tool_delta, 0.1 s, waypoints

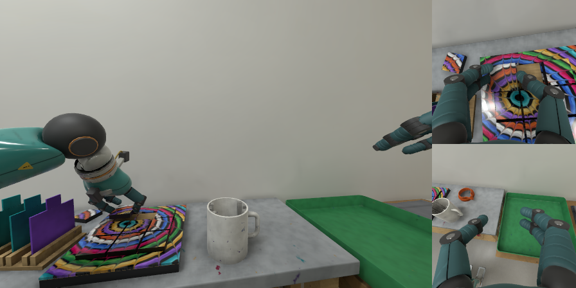R 326 13 257, -24 60 76, 95 -1 31, 55, tips 0 -37 146, 12 36 147, -12 36 147. L -241 185 371, -9 79 61, 99 12 0, 41, tips 0 30 145, 12 -26 146, -12 -31 147. Base. Camera 238, 0 5 100, 100 0 0

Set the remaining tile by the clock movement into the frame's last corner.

R500500500500500500499t500501500i500500500m500501500 L493501509499501500486t500496499i500500500m500505499 B500500500
